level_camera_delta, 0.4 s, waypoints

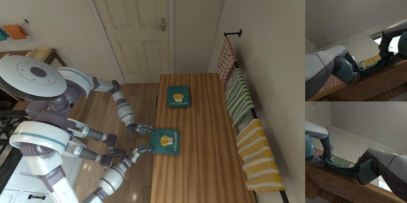R -139 1099 357, 98 3 18, 3 -100 0, 4, tips 22 47 152, 30 71 155, 5 72 154. L -128 1097 493, 94 1 -33, -1 100 0, 3, tips 22 -43 153, 30 -66 154, 6 -68 154. Base. Camera 1886, -10 81 58, 99 12 0

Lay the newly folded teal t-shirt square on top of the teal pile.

R501477499498500511496t501514495i500489496m500493497 L501478502504499510497t502482494i499511496m500505498 B500500500
